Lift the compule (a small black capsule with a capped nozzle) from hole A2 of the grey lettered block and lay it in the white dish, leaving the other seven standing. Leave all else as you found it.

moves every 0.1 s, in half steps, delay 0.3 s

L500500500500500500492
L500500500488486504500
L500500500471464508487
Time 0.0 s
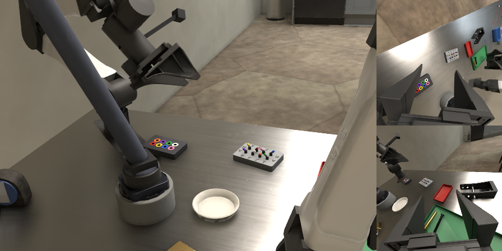C527 R563580368480528594598508518075 L499572445561577481531454416075

L502498499450438515500
L503492497433416519492
L503490497420400522500
L503490497415394523492
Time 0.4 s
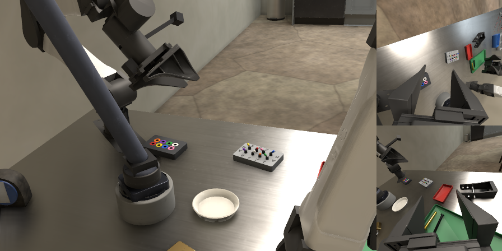C527 R563580368480528594598508518075 L498573446560578481547447429060

L503492495418398520500
L503492495425406519493
L513492484434428517500
L530494470446452516492
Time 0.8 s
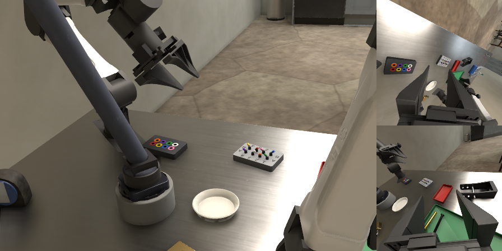C527 R563580368480528594598508518075 L498573446560578481577437487044

L552500447455472514500
L573510425460482514493
L585522411462486513500
L591532406463488515492
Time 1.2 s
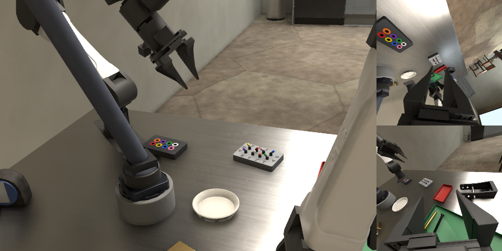C527 R563580368480528594598508518075 L502573442559577476578453542029

L588544408463488515500
L584552416464488516500
L568558429466488515500
L554562443465488518500
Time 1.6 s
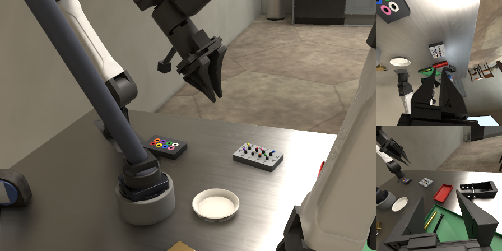C527 R563580368480528594598508518075 L514578429554577466578468554014

L537556460470488517500
L524546473476490515500
L511534486486494511500
hold
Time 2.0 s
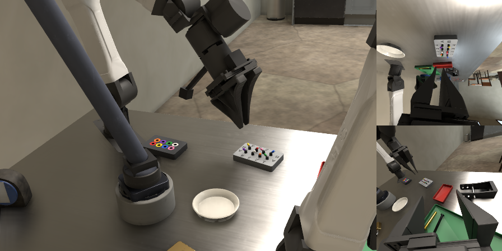C527 R563580368480528594598508518075 L525587417550574454577487563014

L497516500
hold
hold
hold
